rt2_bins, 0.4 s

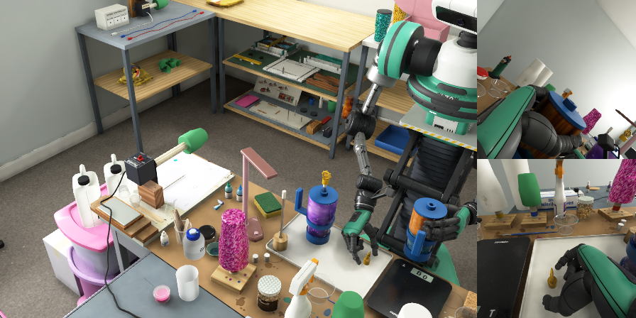R 536 -3 27, 22 58 -79, 94 -34 1, 33, tips 15 14 124, 15 79 125, 6 44 74, -10 41 65, -21 39 59. L 445 102 184, 50 -86 -5, -85 -48 -23, 69, tips 36 -6 123, 20 -93 124, 2 -88 125, -15 -86 122, -30 -85 109. Base. Camera 1502 286 1051, -63 -51 -58, -63 78 0

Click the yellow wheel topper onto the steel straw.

0 127 127 158 124 125 135 169 128 128 128 128 128 128 128 128 128 128 128 128 128 128 128 128 128 128 128 128 128 110 128 128 128 128 128 128 128 128 128 128 128 128 130 130 128 128 128 128
